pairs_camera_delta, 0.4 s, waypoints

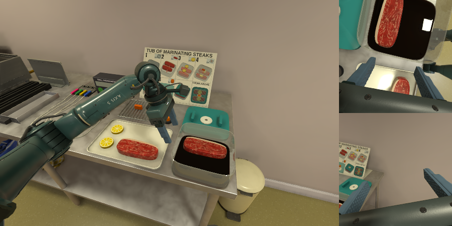R 410 -30 267, 8 -51 86, 93 -27 -24, 110. L 6 60 534, 32 80 50, -28 59 -76, 79. Base. Head 14 38. Camera 1328, 0 -79 -61

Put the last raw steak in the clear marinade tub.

R: position x=+0 y=+0 z=+0 rotation rx=+0.0 ry=+0.1 rz=+0.0 | L: position x=-132 y=+44 z=+29 rotation rx=-0.5 ry=-0.7 rz=-0.3 | base forward=+0 left=+0 turn_left=+0.0 | head pan=-0.1 tilt=+0.0
